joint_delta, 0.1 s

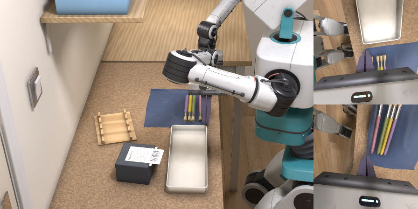R joints 118 40 -123 120 -77 68 -34, 382 -167 31, 0 0 -100, 96 27 0, 2. L joints 112 19 -111 121 102 -68 22, 322 47 30, 0 0 -100, 96 27 0, 3. Torso joints 266. Base. Camera -98 1606 1133, 31 -78 -54, -94 -34 -4

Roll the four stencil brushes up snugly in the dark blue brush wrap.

R519494520475537528476498 L519515523483538472466501 B500500500
